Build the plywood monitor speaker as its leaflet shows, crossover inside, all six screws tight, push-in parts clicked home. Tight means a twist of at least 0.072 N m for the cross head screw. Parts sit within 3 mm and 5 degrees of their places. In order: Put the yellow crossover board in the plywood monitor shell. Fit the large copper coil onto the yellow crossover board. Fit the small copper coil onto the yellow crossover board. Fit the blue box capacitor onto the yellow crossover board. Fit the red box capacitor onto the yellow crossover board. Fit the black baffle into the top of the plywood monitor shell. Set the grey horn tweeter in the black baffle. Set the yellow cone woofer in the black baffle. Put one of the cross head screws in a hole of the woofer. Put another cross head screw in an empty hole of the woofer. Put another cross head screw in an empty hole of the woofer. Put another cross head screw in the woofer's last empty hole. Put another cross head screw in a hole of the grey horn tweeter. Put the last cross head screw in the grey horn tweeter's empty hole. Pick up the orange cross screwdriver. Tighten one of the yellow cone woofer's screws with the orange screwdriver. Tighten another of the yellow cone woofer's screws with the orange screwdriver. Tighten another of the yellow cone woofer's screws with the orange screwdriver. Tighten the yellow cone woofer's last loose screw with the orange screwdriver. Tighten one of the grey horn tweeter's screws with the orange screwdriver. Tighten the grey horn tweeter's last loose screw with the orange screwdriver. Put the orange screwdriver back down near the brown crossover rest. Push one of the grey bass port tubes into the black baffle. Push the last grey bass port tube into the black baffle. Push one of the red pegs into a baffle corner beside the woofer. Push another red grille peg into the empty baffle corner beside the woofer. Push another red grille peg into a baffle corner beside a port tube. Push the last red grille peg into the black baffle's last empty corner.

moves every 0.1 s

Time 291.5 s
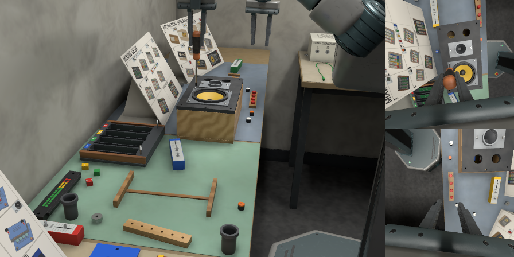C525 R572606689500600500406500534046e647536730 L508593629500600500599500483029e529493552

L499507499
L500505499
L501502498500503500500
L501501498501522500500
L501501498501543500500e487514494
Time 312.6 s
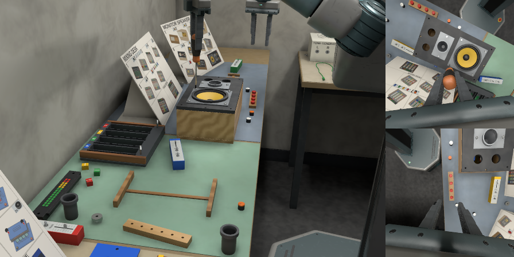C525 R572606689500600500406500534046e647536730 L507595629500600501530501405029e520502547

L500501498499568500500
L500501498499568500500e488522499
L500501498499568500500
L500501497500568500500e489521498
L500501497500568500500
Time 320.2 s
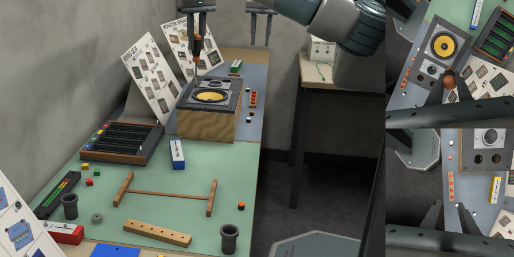C525 R572606689500600500406500534046e647536730 L507595629500600500407500464029e513516544

L500501498500568501500e494517501
L500501498500568500500
L500501498500568501500e496514502
L500501498500568501500
L500501498500564501500e497513502
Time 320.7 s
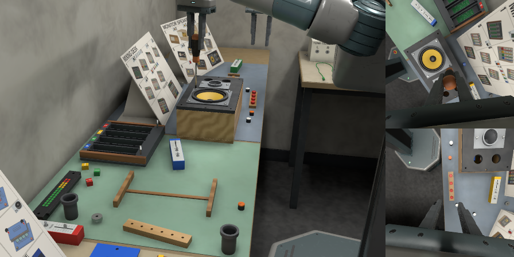C525 R572606689500600500406500534046e647536730 L507595629500600500419500559029e510522544

L500501498500546501500
hold
L500501498500509501500
hold
hold
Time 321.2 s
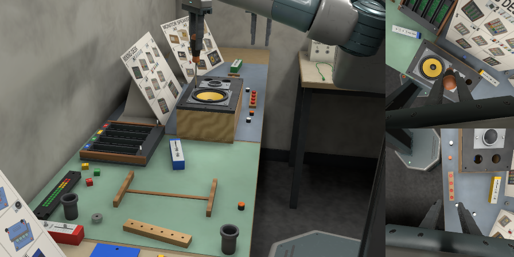C525 R572606689500600500406500534046e647536730 L507595629501600500448500585029e510524543

L500500499500499501500
L500497499500495501500
L501489499500491501500
L501480500500485501500
L503477503500471501500e508483507
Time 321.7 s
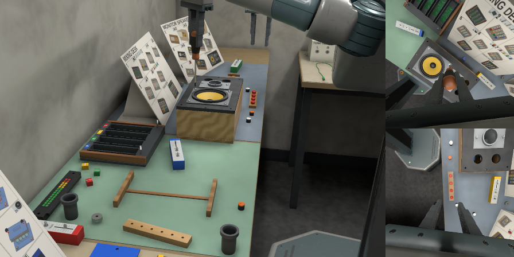C525 R572606689500600500406500534046e647536730 L507592630500600500437500578029e510522544

L505482505500456500500e509483510
L506490507500443500500e510484512
L505495508500437500500e510487512
L505499508500434500500e510488513
L505500508500434500500e510489513
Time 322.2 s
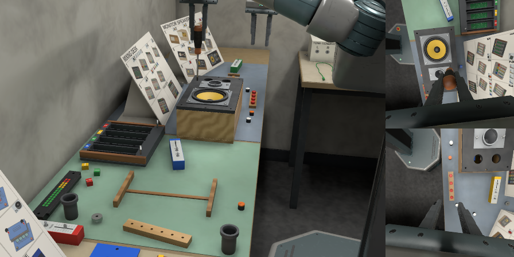C525 R572606689500600500406500534046e647536730 L509589633500600499401500513029e514515548

L506501508501434500500e510489513
L506501508501433500500e511489513
L506502508501433500500e511490515
L505501508500433500500e512490515
L506502508500433500500e513489516
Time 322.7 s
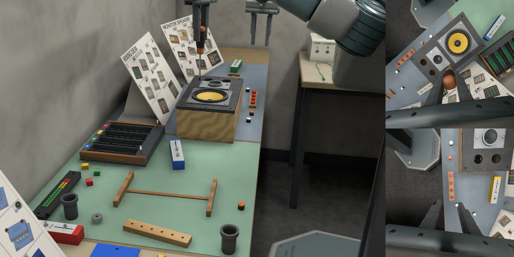C525 R572606689500600500406500534046e647536730 L511590637500600499444500417029e519509553

L505501509501433500500e514488516
L506502508501433500500e515487515
L506502508501434500500
L505502508500434500500
L505501508500434500500e517490518
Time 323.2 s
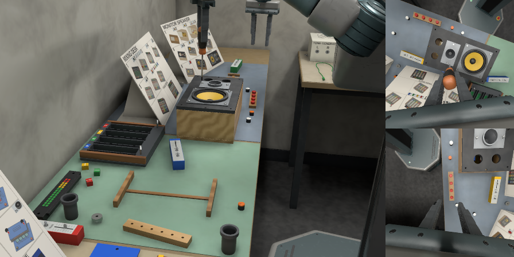C525 R572606689500600500406500534046e647536730 L513591642500600500539500408029e525504559

L505501508500436500500e512496515
L505501507501441501500e509499513
L504501505501453501500e506501510
L503500503501465500500e506500510
L502499501500479500500
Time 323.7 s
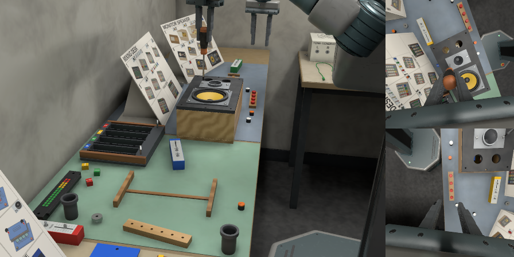C525 R572606689500600500406500534046e646536730 L514592645500600500591500459029e529501563

hold
hold
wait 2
L500502497
L499504496
L498507496
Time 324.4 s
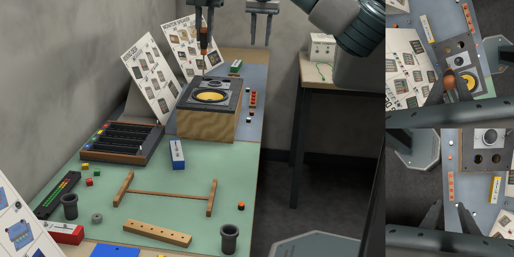C525 R572606689500600500406500534046e646536730 L514593645500600500593500464029e530501564

L499507497
L500505498
L500502498500503500500
L501502497500522500500
L500502497500544500500e489515498
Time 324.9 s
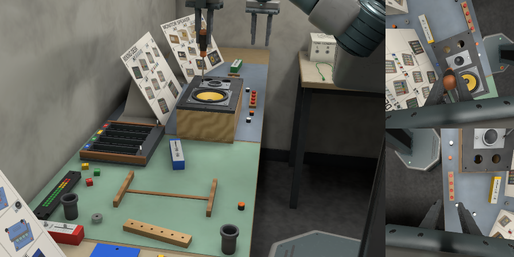C525 R573606689500600500406500534046e646536730 L514594645500600500590500457029e529502563

L500502497500560500500
L500502498500566499500e486521497
L500502498500567500500
L500501498500567500500
L500501498500567500500e489521499
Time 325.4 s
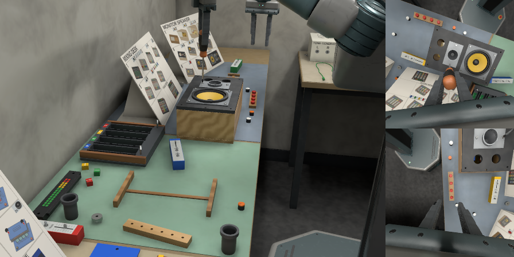C525 R572606689500600500406500534046e646536730 L514595644500600500519500402029e523509561

L500501498499568500500
L500501498499568500500e492519501
L500501498499568500500
L500501498500567500500e493517502
L500501497500567500500
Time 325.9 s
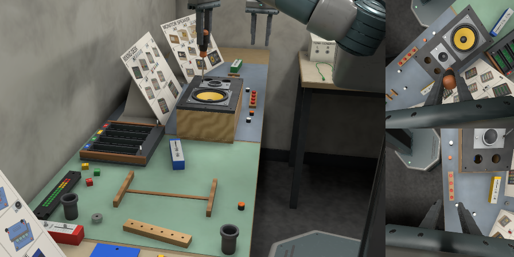C525 R572606689500600500406500534046e646536730 L514595645500600500427500432029e519516559

L500501497500567500500
L500501498499568500500e496516502
L500501498499568500500
L501501498499568500500
L501501498500568501500e497513503
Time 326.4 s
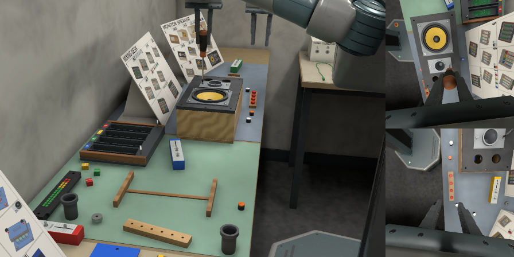C525 R572606689500600500406500534046e646536730 L514595645500600500403500525029e517522559

L501501497500568500500
L500501497500567500500
L500501498500567500500e498512503
L500501498499567500500
L500501498499568500500
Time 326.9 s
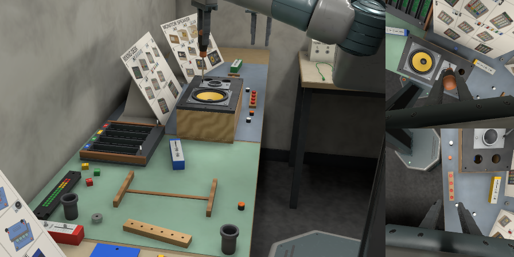C525 R572606689500600500406500534046e646536730 L514595644500600501460500592029e515526558

L500501498500568500500e499511504
L500501497500564500500
L500501497500545500500
L501501498500524500500
L500501498
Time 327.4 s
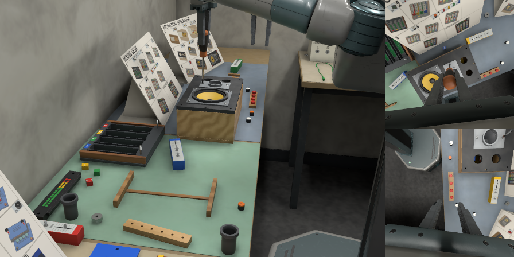C525 R572606689500600500406500534046e646536730 L514595644500600500544499590029e515530558

hold
hold
L501489498
L501480498500496500500
L501478498500478500500
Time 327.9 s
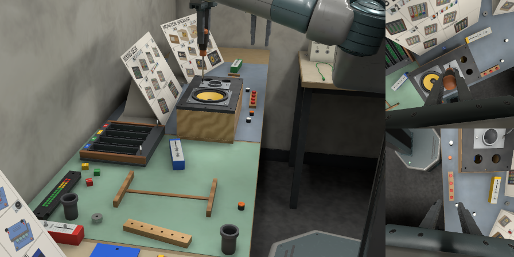C525 R572606689500600500406500534046e646536730 L514592644500600500547500589029e515529559

L501486498500456500500e505487503
L501495498500441500500e504489502
L500498498500435501500e504490503
L501499498500434500500
L501499499500433500500e505490503
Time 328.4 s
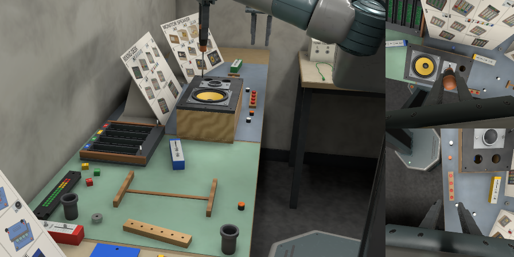C525 R572606689500600500406500534046e647536730 L514589644500600500469500595029e516524558

L501498499500433500500
L501498499500433500500
L501499498500433500500e505490503
L501499498500433500500
L501499498500433500500e507488503
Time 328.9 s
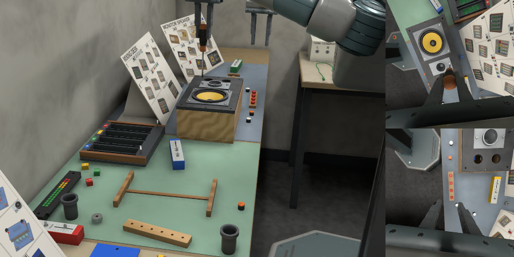C525 R572606689500600500406500534046e647536730 L514589644500600500403500525029e518518559

L501499499500433500500
L501498499500433500500e508488505
L501498499500433500500
L500498498500433500500e508486503
L500499498501433500500
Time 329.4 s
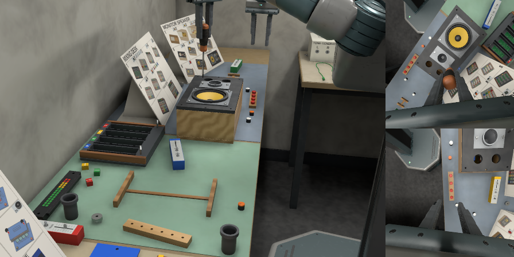C525 R572606689500600500406500534046e647536730 L514589644500600499427500431029e521513560

L500498498501433500500
L501498498500433500500e510487505
L501498498500433500500
L501498499500433500500e514484507
L501499499501433500500
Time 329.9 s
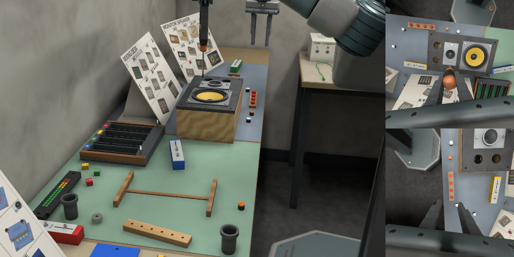C525 R572606689500600500406500534046e646536730 L514589644500600500519500402029e525506561

L501499498500433500500
L501498498500433500500e514486508
L501499498500436500500
L500498499500455501500
hold
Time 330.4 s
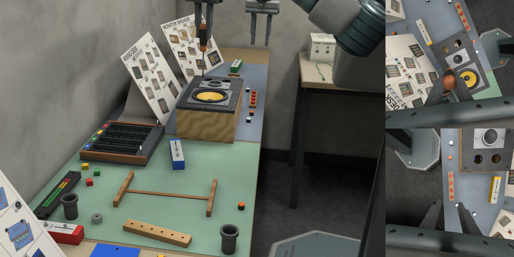C525 R572606689500600500406500534046e646536730 L514589644500600500591500458029e531499563

hold
L501499498501498500500
hold
hold
hold
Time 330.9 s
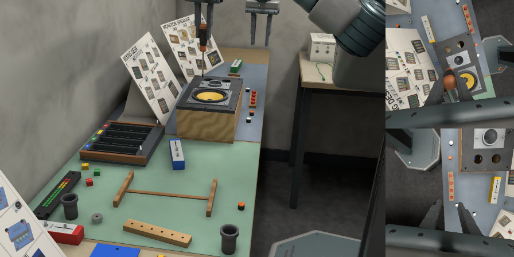C525 R572606689500600500406500534046e646536730 L514589644500600500593500464029e531498563

L501507499
L501515499
L501518499
L501513498
L500506498e500505505
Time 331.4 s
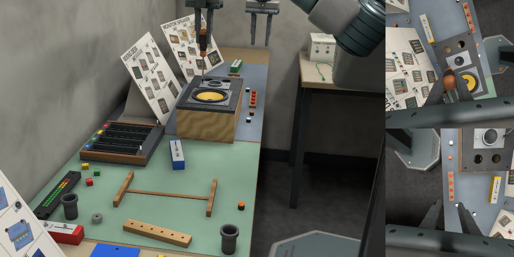C525 R572606689500600500406500534046e646536730 L514595644500600500593500464029e530501564

L501502497500504500500e501503504
L501501497500522500500e496508502
L501501498499544500500
L500501498499560500500
L500501498499566500500e485522497
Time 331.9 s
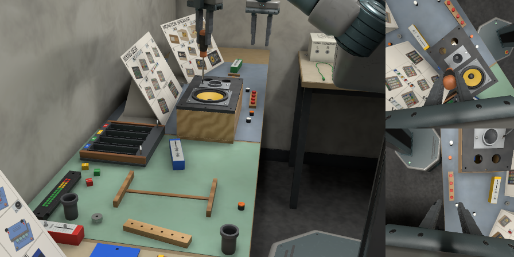C525 R573606689500600500406500534046e646536730 L514595644499600500571500430029e527504563

L500501497500567499500
L500501497500567500500e488519498
L500501497500568500500
L500501498499568500500e490521500
L500501498499568500500
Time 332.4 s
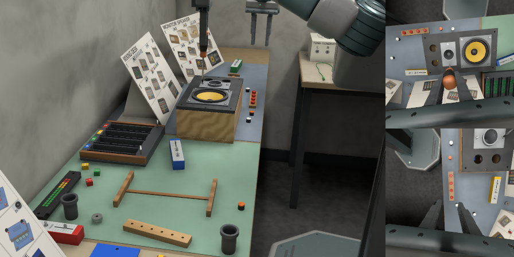C525 R572606689500600500406500534046e646536730 L514595644500600501479501402029e522511560

L500501498499567500500e492519501
L500501497500567500500
L500501497500568500500e493517500
L500501497499568500500
L500501498499568500500e496516503
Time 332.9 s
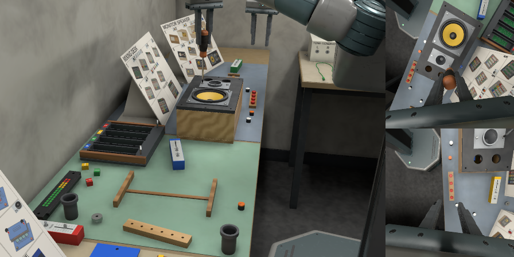C525 R572606689500600500406500534046e646536730 L514595644500600501410500456029e518518559

L501501498499568500500
L501501497499568500500
L501501497500568500500e496515501
L500501497500567500500
L500501497499567500500
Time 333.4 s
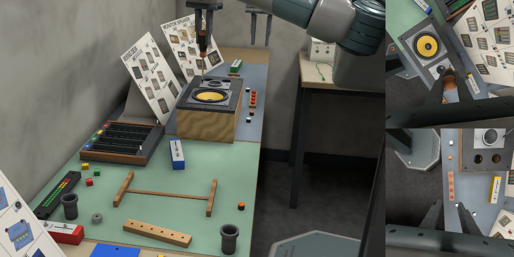C525 R572606689500600500406500534046e646536730 L514595644500600501421500561029e516523558

L500501497499568501500e498513504
L500501497499568500500
L500501497499568500500e499511503
L500501497499568500500
L500501497500564500500
